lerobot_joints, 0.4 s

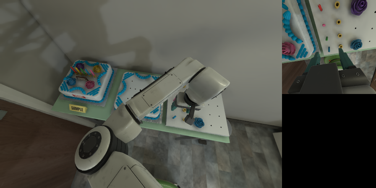R joints -71 61 94 116 -62 -99 -44, 685 42 106, 0 0 -100, 0 -100 0, 63. Torso joints 505. Base. Head 10 64. Camera 503 206 579, 43 8 -90, 17 -99 0
{"j1.pos": -70.7, "j2.pos": 61.0, "j3.pos": 94.4, "j4.pos": 116.0, "j5.pos": -61.8, "j6.pos": -98.9, "j7.pos": -44.0, "grip.pos": 67, "t1.pos": 505.4, "forward.pos": 0.0, "left.pos": 0.0, "turn_left.pos": 0.0, "pan.pos": 9.9, "tilt.pos": 64.0}

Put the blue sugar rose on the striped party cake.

{"j1.pos": -58.8, "j2.pos": 56.9, "j3.pos": 96.4, "j4.pos": 118.2, "j5.pos": -57.9, "j6.pos": -100.1, "j7.pos": -58.1, "grip.pos": 67, "t1.pos": 504.9, "forward.pos": 0.0, "left.pos": 0.0, "turn_left.pos": 0.0, "pan.pos": 9.9, "tilt.pos": 64.0}
